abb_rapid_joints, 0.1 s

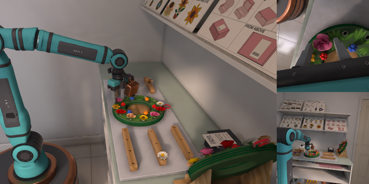R joints -12 -9 114 0 75 52, 545 103 906, 0 0 -100, 65 76 0, 53. Base. Camera 629 -953 1499, 2 89 -46, 100 0 4
MoveAbsJ [-12.1,-8.9,114.4,-0.1,74.5,52.3], vmax, fine, tool0;
g_MoveTo 53.2;
Set_base [0.0,0.0,0.0];

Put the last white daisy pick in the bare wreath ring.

MoveAbsJ [-9.1,-8.5,111.6,-0.2,77.0,43.9], vmax, fine, tool0;
